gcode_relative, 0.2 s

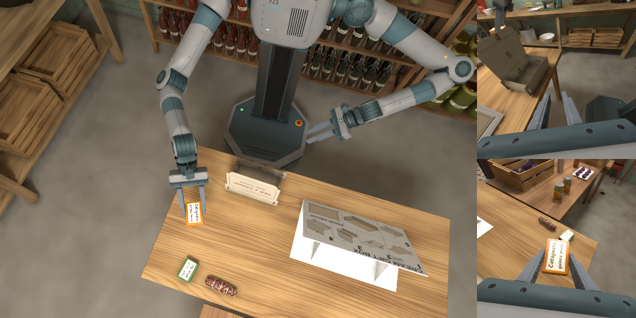R 863 -150 190, 60 24 -77, 38 -93 1, 59. L 418 204 145, 26 -72 -64, -94 -34 0, 30. Base. Camera 1125 65 1305, -41 -9 -91, -26 97 2

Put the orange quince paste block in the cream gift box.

T1 G91 G1 X-14.5 Y12.9 Z42.5 A-0.1 B0.0 C4.3 S50.5
